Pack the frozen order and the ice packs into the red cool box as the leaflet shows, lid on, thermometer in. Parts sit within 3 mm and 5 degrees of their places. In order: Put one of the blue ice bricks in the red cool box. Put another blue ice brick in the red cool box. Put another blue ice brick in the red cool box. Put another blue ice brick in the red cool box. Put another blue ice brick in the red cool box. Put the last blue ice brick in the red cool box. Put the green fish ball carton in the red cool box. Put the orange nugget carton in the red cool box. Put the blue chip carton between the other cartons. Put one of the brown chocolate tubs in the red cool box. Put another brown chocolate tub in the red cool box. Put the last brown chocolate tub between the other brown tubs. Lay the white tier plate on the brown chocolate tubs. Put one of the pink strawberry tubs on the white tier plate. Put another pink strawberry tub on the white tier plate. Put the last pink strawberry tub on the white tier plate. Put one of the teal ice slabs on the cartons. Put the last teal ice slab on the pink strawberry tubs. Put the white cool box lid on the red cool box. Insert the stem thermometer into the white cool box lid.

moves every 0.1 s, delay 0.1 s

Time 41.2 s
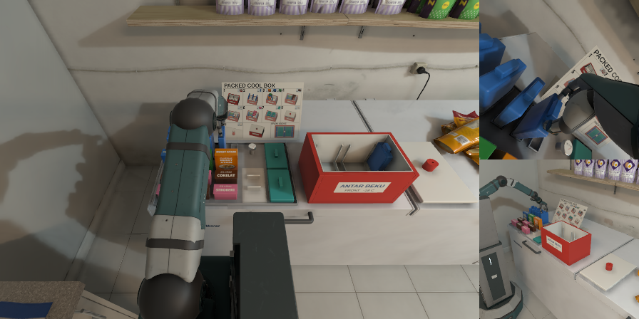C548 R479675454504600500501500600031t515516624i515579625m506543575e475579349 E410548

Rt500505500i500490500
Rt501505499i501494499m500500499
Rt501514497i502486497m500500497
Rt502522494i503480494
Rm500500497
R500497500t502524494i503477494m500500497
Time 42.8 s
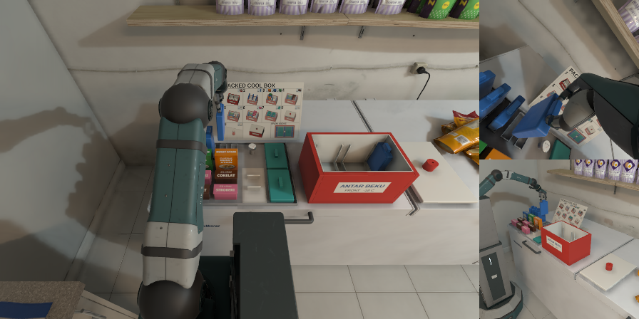C548 R479641454504600500501500600020t516522624i515571625m506544564e475565340 E410548

R498473469
R497481459
R497486452
R496489449
R496490449
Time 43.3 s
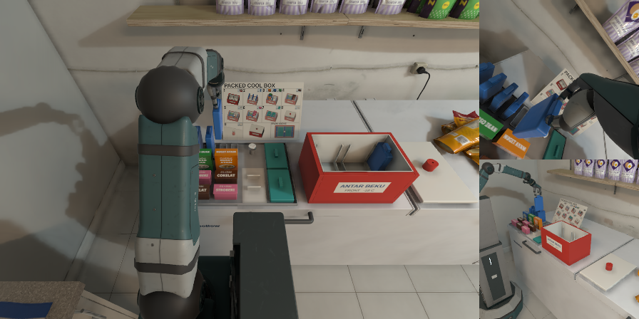C548 R478627437504600500501500600021t516522624i515571625m506544563e473549323 E410548

R496490449
R496491448
R496491449
R497491453
R497492461t501523494m500501499
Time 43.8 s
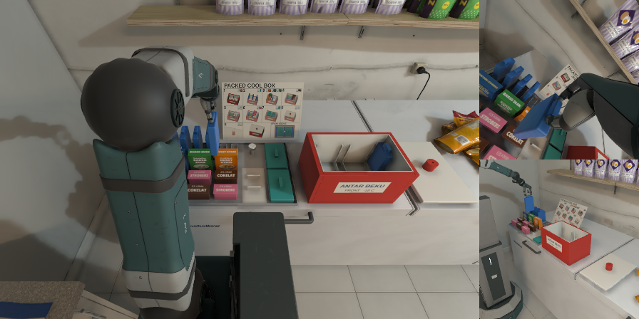C548 R476623409504600501501499600021t516522624i515571625m506544563e472536299 E410548

R498494472
R499497484
R500499494
R500499499
hold
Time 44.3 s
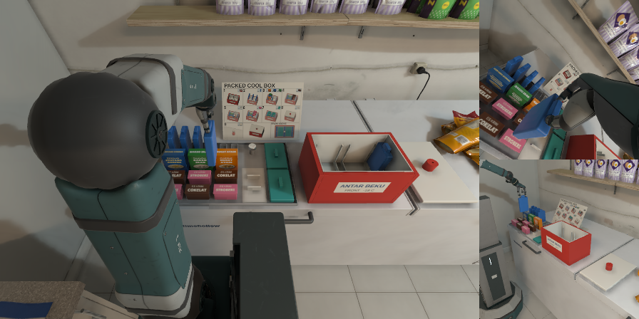C548 R475620396504600500501500600021t515522624i515571625m506545562e471533286 E410548

hold
R500498500 B499500500
B495500500
B488500500
B481500500
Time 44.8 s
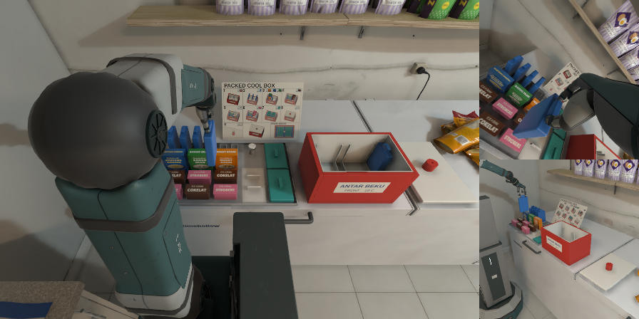C548 R475620396504600500501500600021t515522624i515571625m506545562e472533286 E410548

B475500501
B470500501
Rt500523494 B464500501
B458500500
B453500500
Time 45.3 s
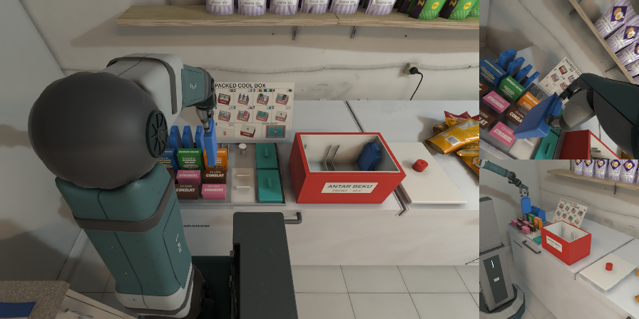C548 R475620396504600500501500600021t515522624i515571625m506545562e472533286 E410548

B448500501
B444500501
B440500501
B436500501
B433500501
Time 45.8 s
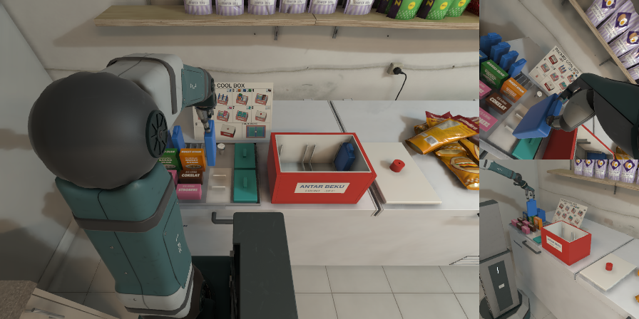C548 R475620396504600500501500600021t514522624i515571625m506545562e471533286 E410548

B431500501
B429500501
B427500501
B426500501
B426500502
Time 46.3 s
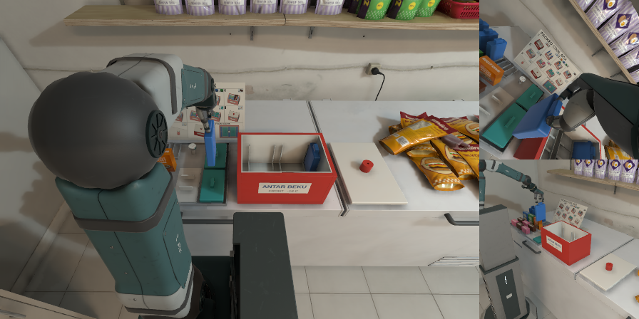C548 R475620396504600500501500600021t514522624i515571625m506545562e471533286 E410548

B426500502
B427500501
B428500501
B430500501
B432500501
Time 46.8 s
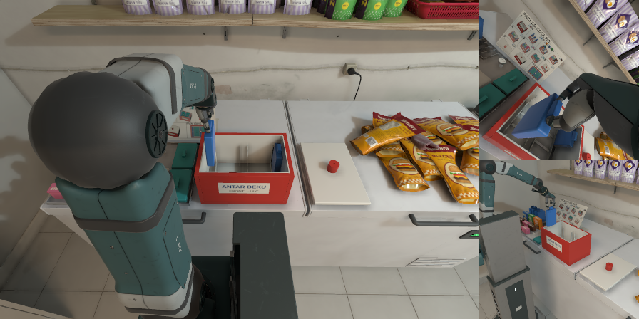C548 R475620396504600500501500600021t514522624i515571625m506545562e471533286 E410548

B435500501
B438500501
B442500501
B447500501
B451500501
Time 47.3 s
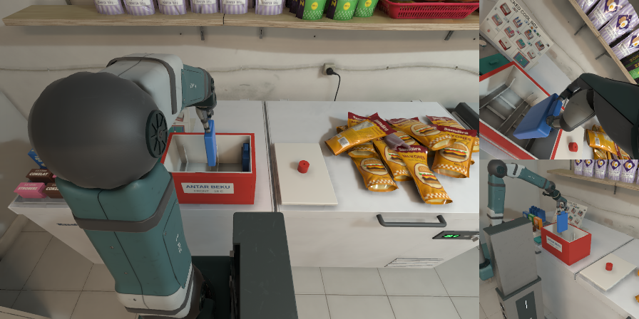C548 R474620396504600500501500600021t514522624i515571625m506545562e471533286 E410548

B456500501
B461500501
B467500501
B473500500
Rt503523494 B480500500
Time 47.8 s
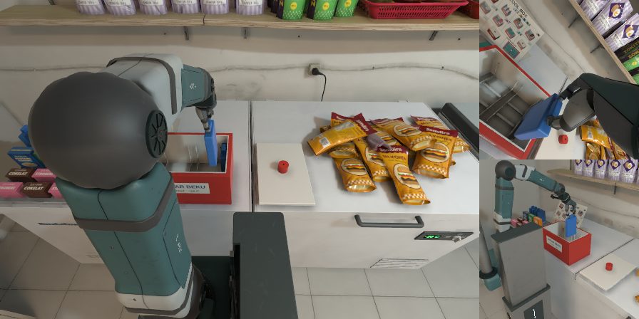C548 R474620396504600500501500600021t514522624i515571625m506545562e471533286 E410548

B485500500
B491500500
hold
hold
hold
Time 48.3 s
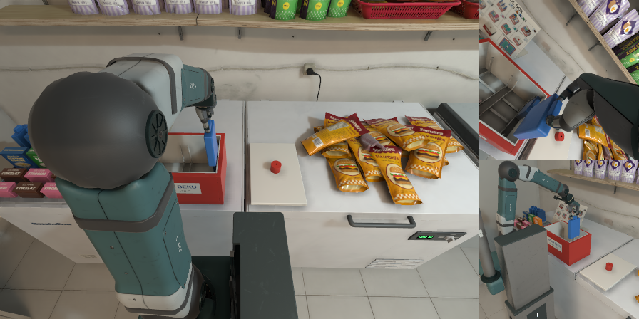C548 R474620396504600500501500600021t515522624i515571625m506545562e470533286 E410548

hold
hold
hold
hold
R496502498500501501500
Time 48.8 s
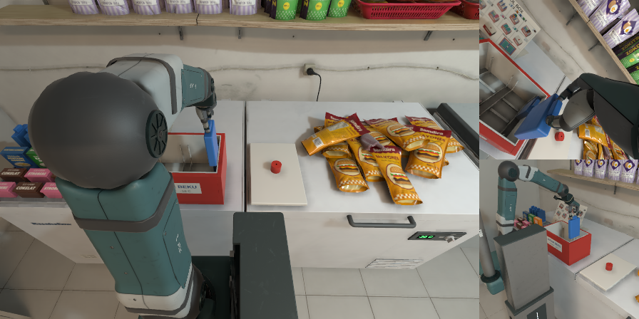C548 R475620396504600500501500600021t515522624i515571625m506545562e471533286 E410548

R493505495500501502500
R494509495500501502500
R497511497
R499513499
R501513500
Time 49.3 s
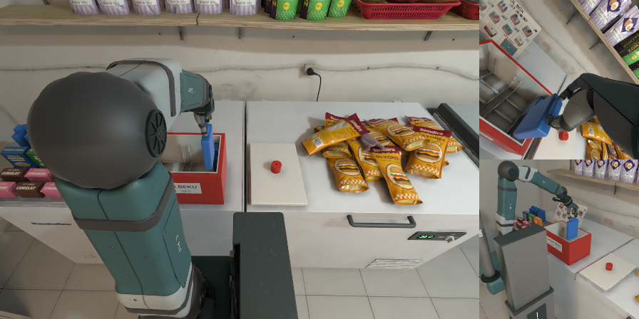C548 R472624395502600500502500600021t515522624i515571625m506545562e471533287 E410548

R502512500
R503510499500500499500
R504509499
R505508499
R505508500
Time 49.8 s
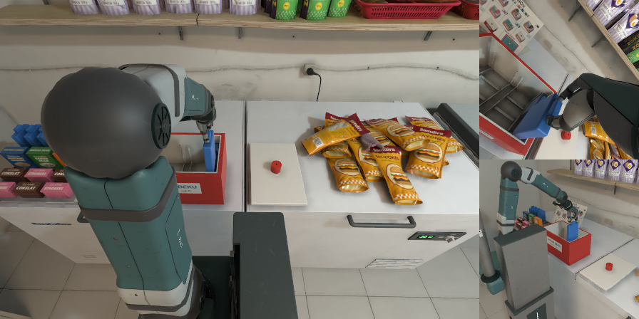C548 R474631395503600499502501600021t515522624i515571625m506545562e471534290 E410548

R504509500500500499500
R503510500
R502510499
R501511499
R500511500
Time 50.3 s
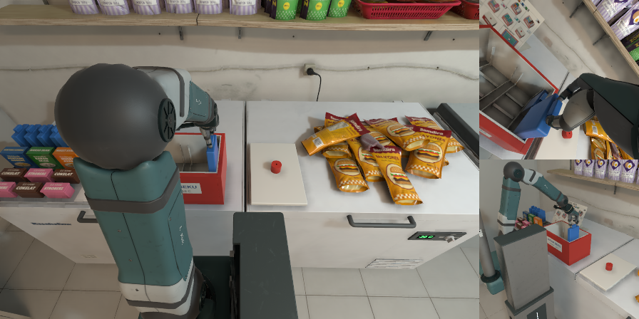C548 R475637394503600499502500600021t515522624i515571625m506545562e472534293 E410548

R500511500
R500509500
R500505499
hold
hold
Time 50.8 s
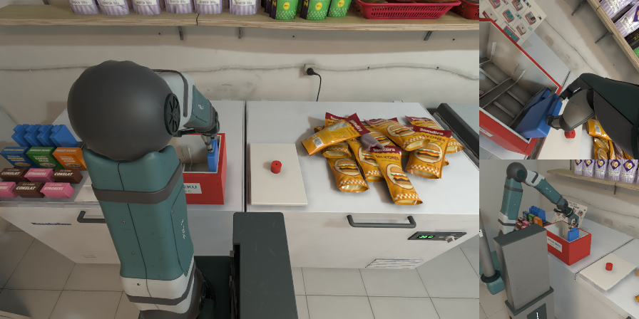C548 R475642394504600500502500600021t515522624i515571625m506545562e472535296 E410548

R500499500
R500501500
R499509500
R499519499
R499530500
R499539500
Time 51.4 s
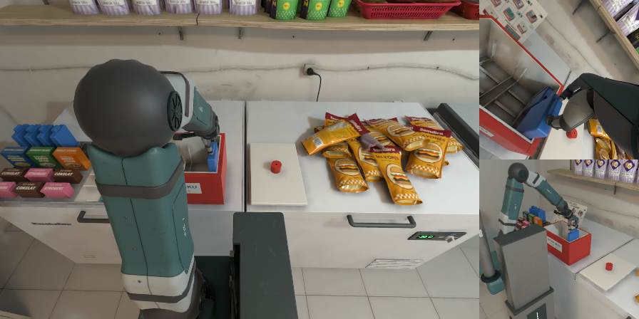C548 R475647394503600499502500600021t515522624i515571625m506545562e472536299 E410548

R499540500
R500536499
R500526499t501523494
R500517499
R500512500
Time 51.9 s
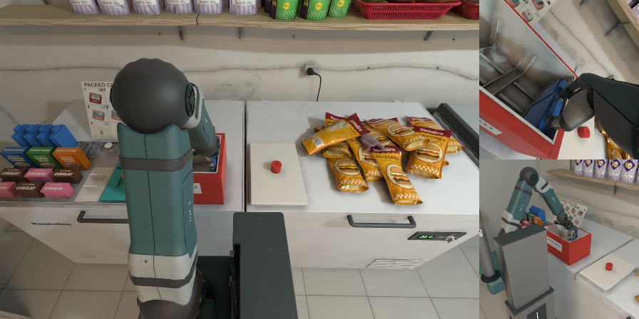C548 R475666394503600499502501600021t515522624i515571625m506545562e473542313 E410548

R500510500
R500506500
hold
hold
R500501500t500512497i502488497
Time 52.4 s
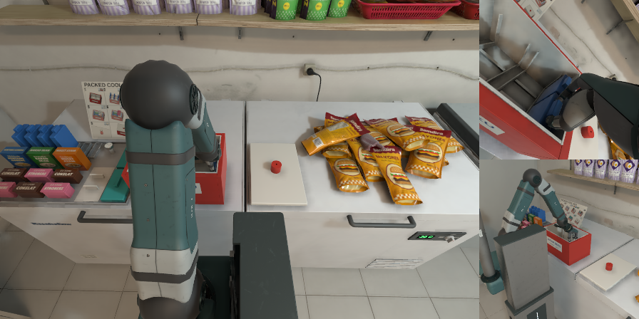C548 R475671395503600500502500600021t515522624i515571625m506545562e473545317 E410548

Rt500501500i500499500
Rt500498500i500502500
Rt500496500i500504500
Rt500491500i500511500m500499503
Rt501490500i501512500m500499506
Rt501494500i501512500
Rt501499500m500500506
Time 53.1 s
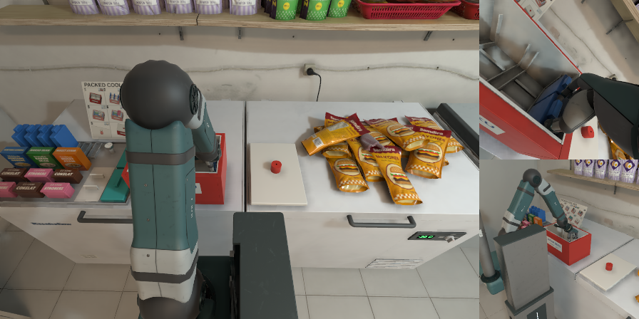C548 R475671395503600500502500600034t515513624i515580625m506544565e473545317 E410548

Ri500504500m500500506
Rm500500503
R500496500i500500499m500500504
R500490500i500499500m500500504
R500481500i500497500m500500503
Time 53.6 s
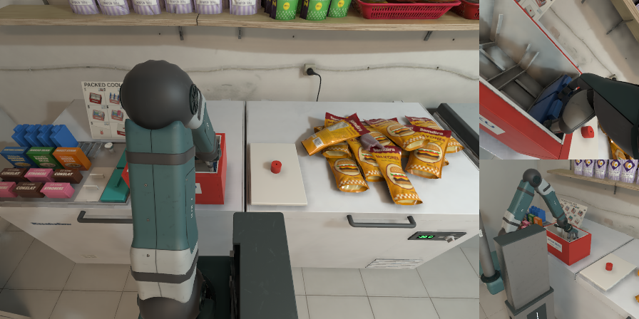C548 R475670394503600500502500600038t516512624i515586625m506544572e473544317 E410548

R500473500i500496501m500500501
R500470504m500500499
R499474510500500500500
R498483521
R496492534500500501500
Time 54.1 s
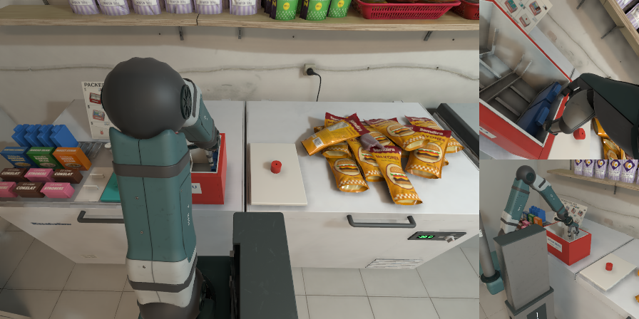C548 R475657396503600500502500600036t516512624i515582626m506544575e472540309 E410548

R495497544
R495498550500500501500
R495498552
R495498552501500501500
R494498552
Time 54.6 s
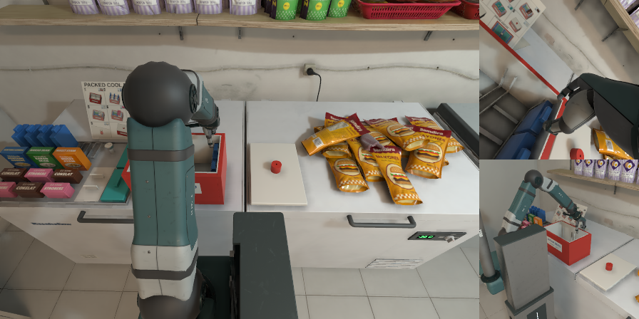C548 R473655419502600499502501600036t516512624i515582626m506544574e472547322 E410548

R494498552501500501500
R495499551
R495499549
R496499541
R497499529
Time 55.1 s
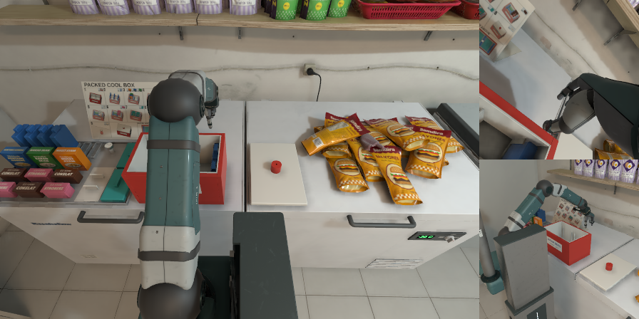C548 R470654447500600499502501600036t516512624i515582626m506544574e471563339 E410548

R498499516
R499499506501500500500
hold
hold
hold
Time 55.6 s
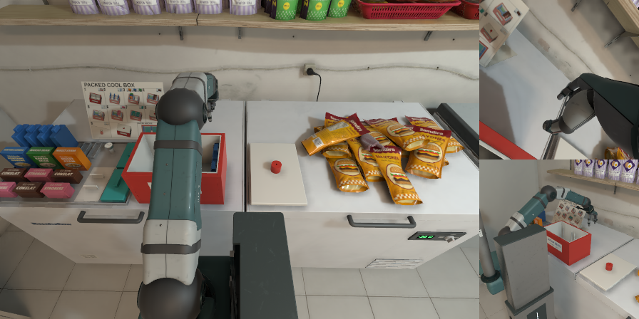C548 R469654455500600499502501600036t516512624i515582626m506544574e471570344 E410548

B501500500
B506500500
B512500500
B519500500
B525500499
B531500499
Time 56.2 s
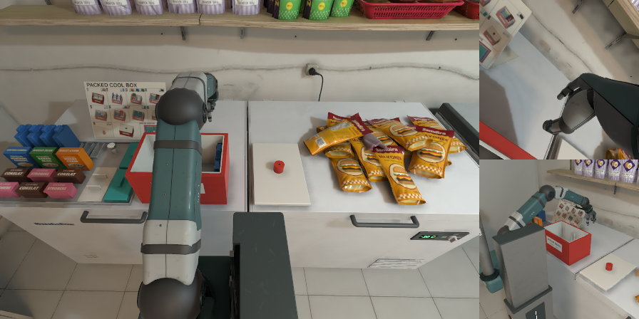C548 R469654455500600500502500600036t516512624i515582626m506544574e471570344 E410548

B536500499
B542500499
B547500499
B552500499
B557500499
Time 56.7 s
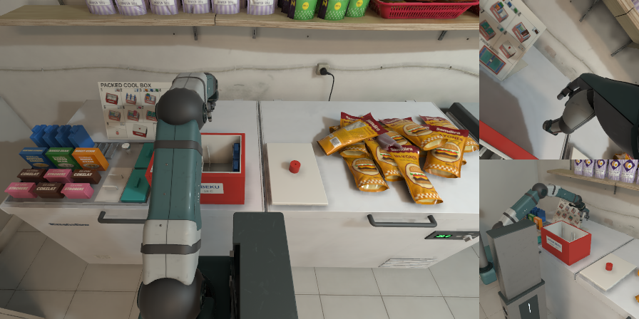C548 R469654455500600500502500600036t516512624i515582626m506544574e471570344 E410548

B561500498
B564500498
B567500498
B569500498
B571500498
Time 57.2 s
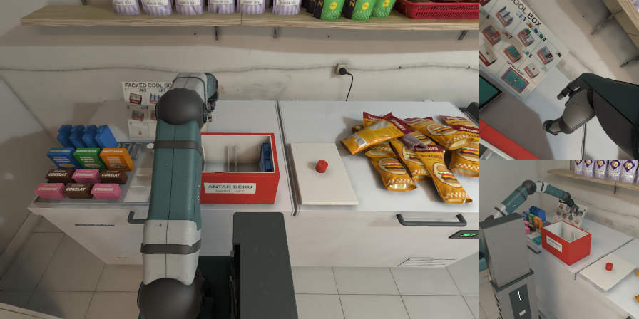C548 R469654455500600500502500600036t516512624i515582626m506544574e471570344 E410548

B573500499
B574500499
B574500498
B574500498
B573500498
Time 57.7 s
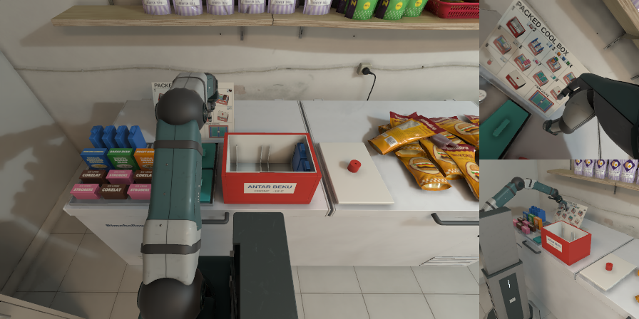C548 R469654455500600500502500600036t516512624i515582626m506544574e471570344 E410548

B572500498
B570500498
B567500499
B564500499
B561500499
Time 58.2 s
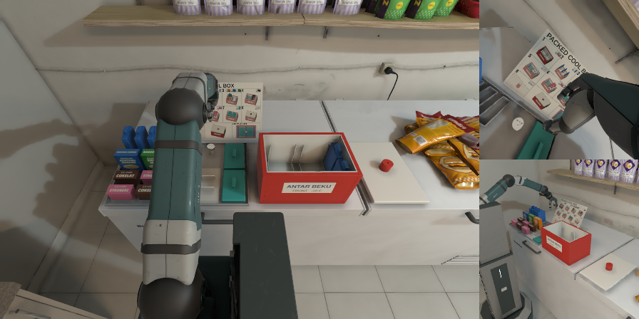C548 R469654455500600500502500600036t516512624i515582626m506544574e472570344 E410548

B557500498
B552500498
B547500499
B542500499
B537500499
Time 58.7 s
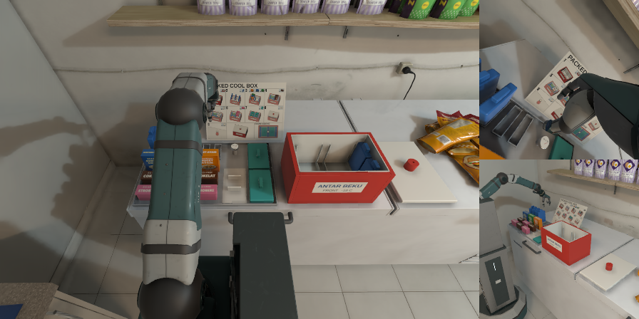C548 R469654455500600500502500600036t516512624i515582626m506544574e471570344 E410548

B531500499
B525500500
B519500500
B512500500
B506500500
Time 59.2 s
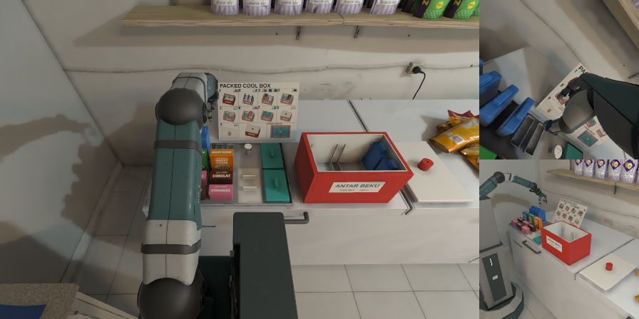C548 R469654455500600500502500600036t516512624i515582626m506544574e471570344 E410548

hold
hold
hold
R492500499t500498500i500502500
R483500498500499501500
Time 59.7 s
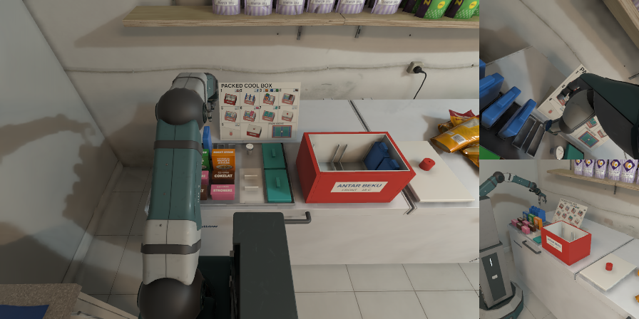C548 R469654455500600500502500600036t516512624i515582626m506544574e471570344 E410548

R471500497500498502500
R463500496500497502500
R461504496500497502500
R464511497500497502500
R474521498
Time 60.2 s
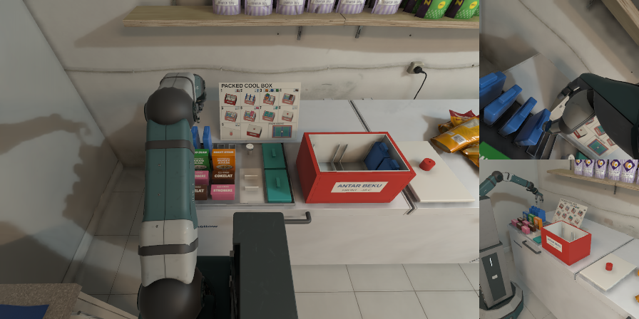C548 R454654454497600499498500600039t516510624i515584626m506544574e466570343 E410548

R484528498500499501500
R493526499
R497519499
R499510499
R499503500
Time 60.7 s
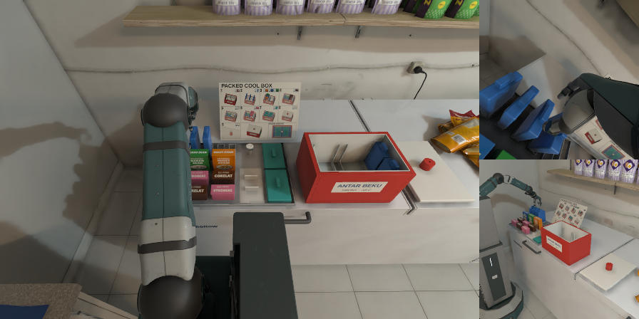C548 R446666453495600499495501600039t516510624i515584626m506544574e462575346 E410548

hold
hold
R508500500
R516500500500501499500
R526499500500502499500
